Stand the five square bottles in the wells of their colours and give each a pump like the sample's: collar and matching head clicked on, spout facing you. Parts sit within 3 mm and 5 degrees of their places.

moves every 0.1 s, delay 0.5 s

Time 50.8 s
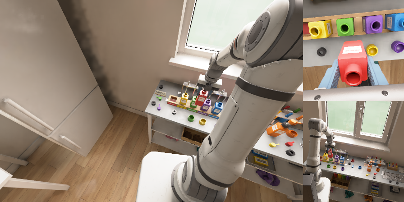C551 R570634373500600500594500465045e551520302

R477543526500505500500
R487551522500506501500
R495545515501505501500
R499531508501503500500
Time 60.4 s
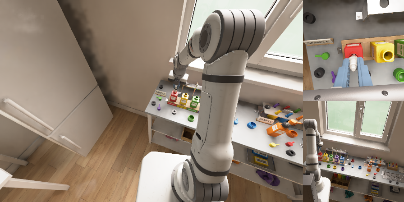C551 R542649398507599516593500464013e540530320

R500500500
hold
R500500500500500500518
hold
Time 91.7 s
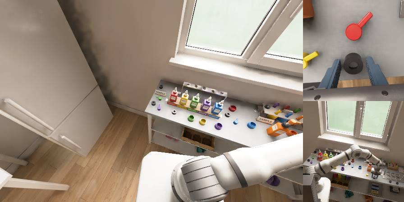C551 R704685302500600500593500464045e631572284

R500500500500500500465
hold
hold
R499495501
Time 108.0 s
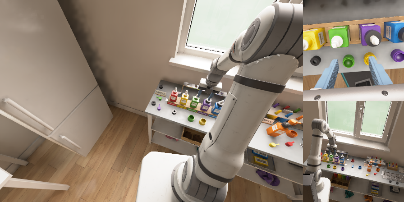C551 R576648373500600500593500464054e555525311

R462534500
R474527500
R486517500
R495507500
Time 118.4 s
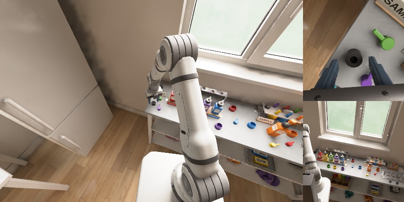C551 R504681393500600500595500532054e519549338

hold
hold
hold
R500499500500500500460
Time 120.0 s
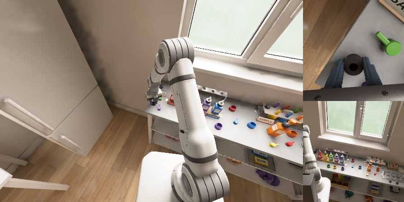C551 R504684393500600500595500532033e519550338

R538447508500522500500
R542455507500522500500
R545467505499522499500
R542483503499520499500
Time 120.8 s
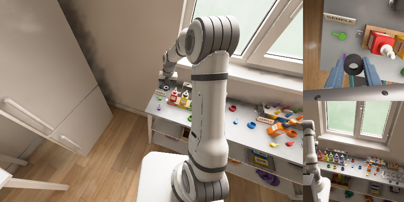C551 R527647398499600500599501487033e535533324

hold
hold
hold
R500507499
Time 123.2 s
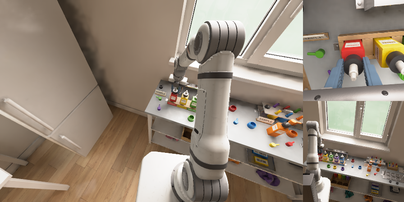C551 R542657398500600500593500464032e541537329

R499505500
R499505500
R500501500
hold
hold
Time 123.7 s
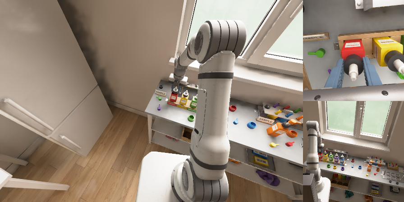C551 R542656398500600500593500464032e541537329

R500501500500500500522
R500500500
hold
hold
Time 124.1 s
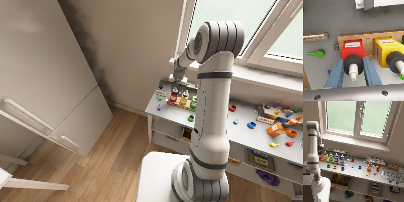C551 R542658398500600500593500464032e541537330

hold
hold
R500498500
R500489500
R500478500
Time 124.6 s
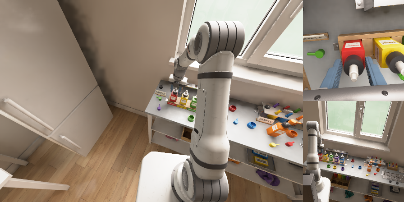C551 R542658398500600500593500464051e541537329

R500470501501500500500
R500471505502500500500
R499490520505499498500
R495511536507499497500
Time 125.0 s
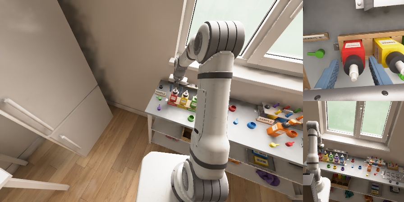C551 R542657398500600500593500464054e541537329

R485529545506500497500
R476536545505500498500
R471538543505500499500
R469539543504500499500
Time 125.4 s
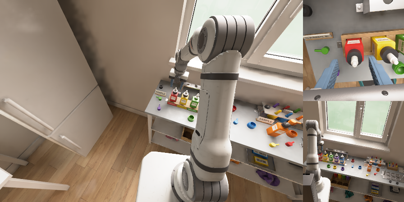C551 R542646402501600504593500464054e541533325

R469539542504500499500
R471538539504500499500
R478532529
R486524518502500500500
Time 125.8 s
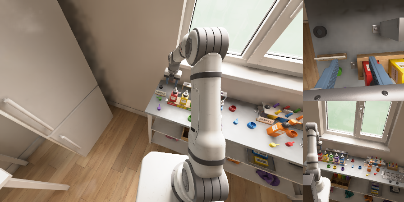C551 R534660420504599511593500464054e536547339

R493513509
hold
hold
hold
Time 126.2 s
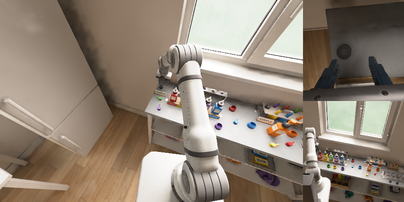C551 R522675435506599515593500464054e529565351

R500505500500500500490
R500511500
R500516500500500499500
R500515500
R500510500
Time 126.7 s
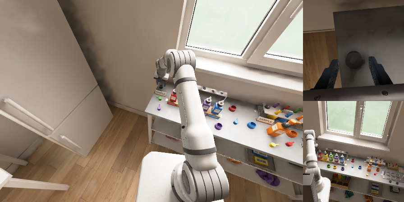C551 R520678438506599516593500464054e528569352

hold
hold
hold
hold
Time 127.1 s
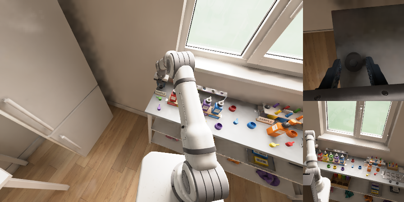C551 R520683438506599516593500464044e527572354

R500499500500500500460
R500499499500500500460
R500500499500500500460
R500500500500500500466
R500498500
R502489498
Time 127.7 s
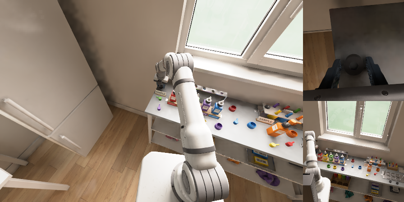C551 R520685438507599516593500464044e527573354

R506478494
R518469484
R530465472
R538464464
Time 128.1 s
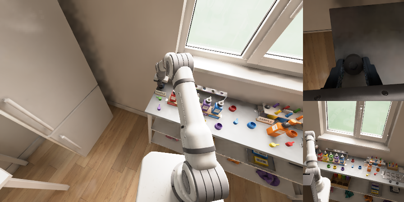C551 R520685438507599516593500464033e527573354

R541466460
R543468460
R544468461
R546469463
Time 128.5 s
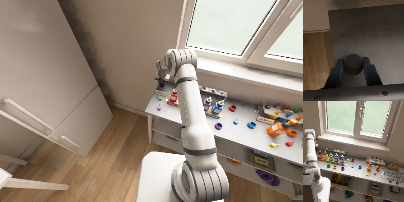C551 R524677435507598516593500464033e530565351

R547469466
R548470466
R547471465
R543475460
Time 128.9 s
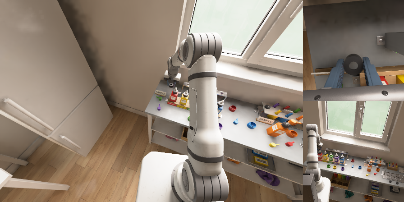C551 R543661417506598516593500464033e541542335

R536480457
R526492464
R516502475
R508505488
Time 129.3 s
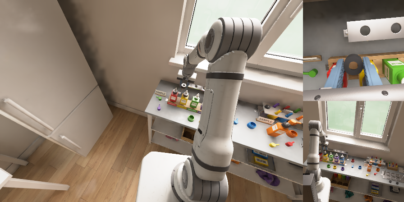C551 R560650405506598516593500464033e548533324

R503502495
R501500498
hold
hold
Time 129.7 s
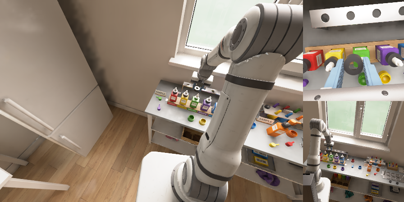C551 R576642387506598516593500464033e554524310

hold
R499508500
R499516500
R500522500
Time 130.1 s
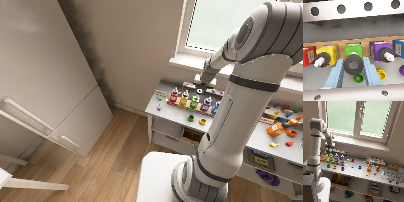C551 R578643385507599516593499464033e554524309

R500523499
R500521499
R500518500
R500516501
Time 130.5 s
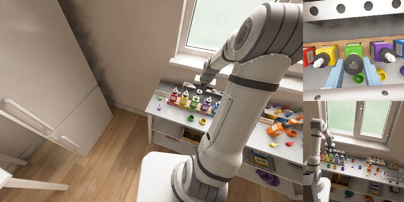C551 R577646385507599516593500464033e554524310

R500513500
R500511499
R500513499
R500514500
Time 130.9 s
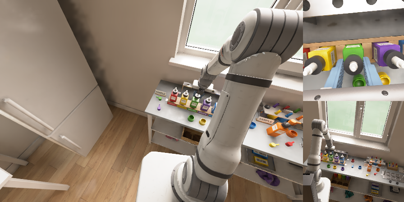C551 R577655385507599516593500464033e556528315

R500512500
R500508500
R500503500
R501498500
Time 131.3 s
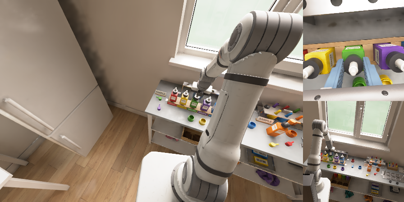C551 R578657385507598517593500464033e557529318

R501495500
R501494500
hold
hold
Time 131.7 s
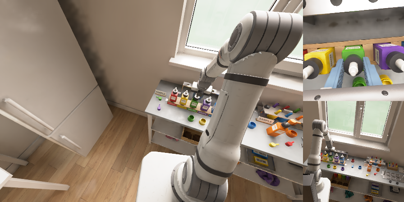C551 R577657385507598517593500464033e557529318

hold
R500503500
R500505500
R500505500
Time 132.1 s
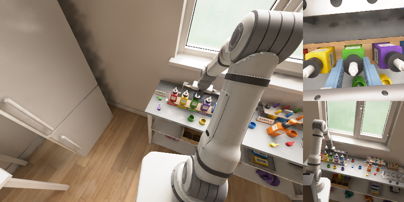C551 R578656385507599516593500464033e557529316

hold
hold
hold
R499501500500500500517
R499500500
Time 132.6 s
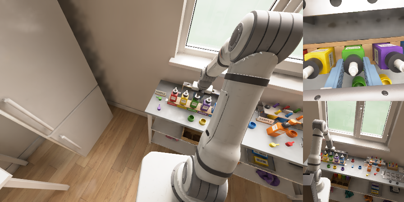C551 R578657385507599516593499464033e557529317

hold
hold
hold
hold
R500498500
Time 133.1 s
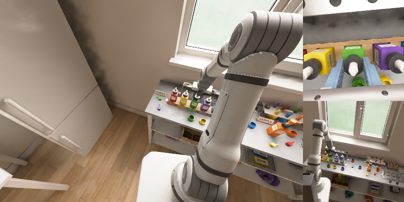C551 R578657385507598516593500464035e557529317

R500489500
R501479500
R501468499500499500500
R504464495500498500500
R516473483499494501500
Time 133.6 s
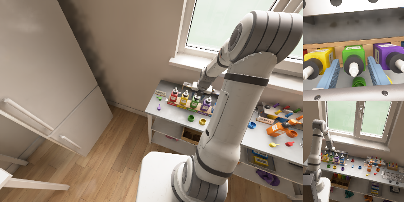C551 R577657385507598516593500464050e557529317

R531487470498489501500
R542499462498486501500
R545505459499484500500
R547510460498482500500
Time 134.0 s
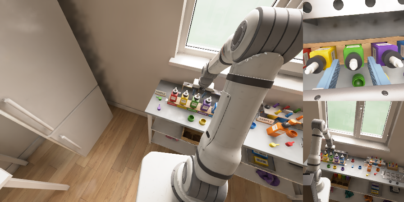C551 R578647384507598516594500465050e555525309

R548512462498481500500
R550515466497480500500
R551517467497478499500
R552519468497477499500
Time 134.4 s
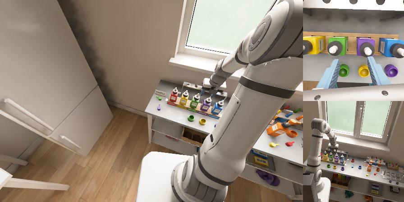C551 R591643372503599515598500480050e561522301

R552520469497477499500
R552519469498477498500
R551519469498477498500
R551519469498477498500
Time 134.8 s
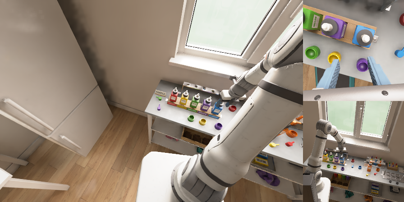C551 R612648357498599512600501508050e573524299

R552520469497477498500
R552520469497477498500
R552520469498477498500
R552520469498477498500
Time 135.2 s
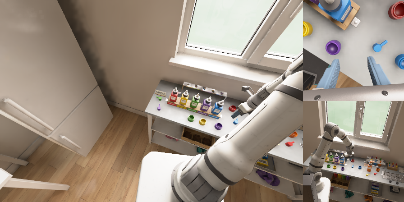C551 R633656343496600509591500540050e588531298

R551520469498477497500
R550521470499478497500
R546521473499480497500
R536519480499485498500
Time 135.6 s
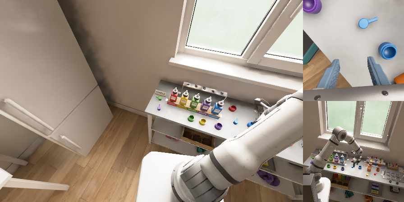C551 R655664330496600504573500568050e603540296

R523515488499490498500
R511509495500494499500
R503503498500498499500
hold
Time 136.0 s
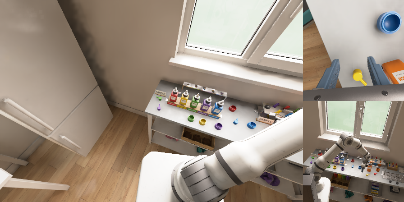C551 R674672319498600501551500586050e613549293

hold
R500500501
hold
R500503500500503500486
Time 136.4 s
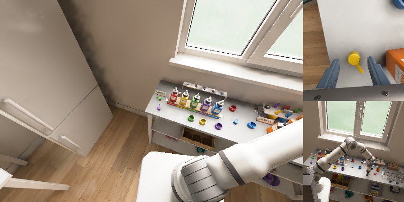C551 R685678313499600500536500593050e620557290

R500509500500508500500
R500515501500510500500
R500518501
R500514500
